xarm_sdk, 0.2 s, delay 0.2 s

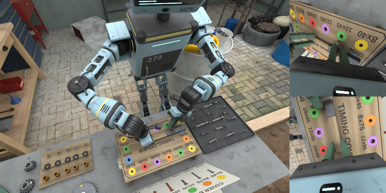R 526 -239 135, 0 39 -92, 100 0 0, 21. L 499 -116 144, 14 -46 -88, 1 88 -47, 11. Base. Camera 806 -358 838, -61 20 -77, 34 94 -2
right.set_servo_cartesian([526.0, -238.7, 134.8, 179.7, -22.9, 90.2])
right.set_gripper_position(161)
left.set_servo_cartesian([499.2, -116.5, 143.6, -152.0, 7.4, -176.8])
left.set_gripper_position(82)
base.move(0.0, 0.0, 0.0)

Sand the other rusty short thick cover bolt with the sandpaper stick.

right.set_servo_cartesian([526.5, -239.0, 134.7, 179.7, -22.7, 90.2])
right.set_gripper_position(3)
left.set_servo_cartesian([498.3, -84.0, 139.4, -152.3, 6.9, -176.8])
left.set_gripper_position(0)
base.move(0.1, 0.0, 0.0)
